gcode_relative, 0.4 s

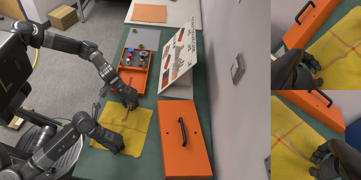R 582 -152 15, -1 0 -100, 100 -2 -1, 11, tips 15 31 125, 23 56 125, 6 57 125, -10 40 66, -21 39 60. L 602 67 15, 0 0 -100, -98 18 0, 16, tips 14 -29 125, 24 -60 125, 6 -60 125, -10 -40 66, -21 -39 60. Base. Camera 734 -515 862, -11 63 -77, 98 17 0

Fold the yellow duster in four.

T1 G91 G1 X0.4 Y0.0 Z-0.3 A0.0 B0.0 C0.0 S0.0
T1 M100 (thumb) -0.1 4.4 0.3
T1 M100 (index) 0.0 -5.8 0.5
T1 M100 (middle) 0.0 -5.3 -0.2
T2 G91 G1 X0.0 Y0.0 Z0.0 A0.0 B0.0 C0.0 S1.7
T2 M100 (thumb) 0.0 -3.6 -0.7
T2 M100 (index) 0.0 6.3 0.1
T2 M100 (middle) 0.0 5.0 0.0
